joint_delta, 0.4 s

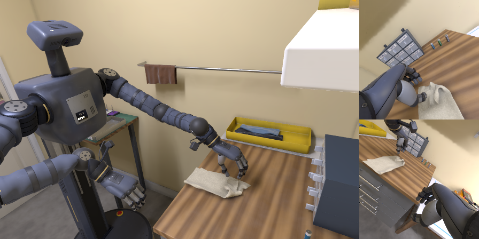R joints 66 64 -88 134 26 -63 84, 462 -178 215, 13 17 -98, 99 4 13, 34, tips 15 23 124, 21 71 125, 4 71 125, -12 72 121, -28 74 109. L joints 58 7 -48 62 17 -61 39, 748 52 212, 19 -4 -98, -98 5 -19, 31, tips 15 -24 124, 21 -70 125, 4 -70 125, -13 -70 122, -27 -72 109. Torso joints 756. Base. Camera 860 -591 768, -40 81 -44, 91 40 -8

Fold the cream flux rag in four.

R500500500500500500500501t500500500i500500500m500500500r500500500l500500500 L503509506521511492489501t500500500i500500500m500500500r500499500l500500500 B500500500
